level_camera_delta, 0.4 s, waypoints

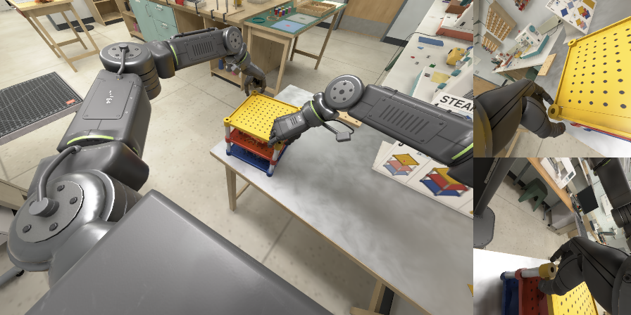R 126 380 322, -6 97 25, -97 0 -22, 25, tips 12 13 104, 13 65 105, 5 37 62, -8 34 55, -18 33 50. L 70 379 583, -1 100 0, -98 -1 -22, 25, tips 12 -14 104, 12 -65 105, 6 -37 62, -8 -34 56, -18 -33 50. Base. Head 32 54. Camera 561, 0 81 58, 100 0 0

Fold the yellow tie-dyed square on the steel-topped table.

R500474499500500500501t500500500i500500500m500500499r500500500l500500499 L500474499500500500501t500500500i500500500m500500500r500500500l500500500 B500500500
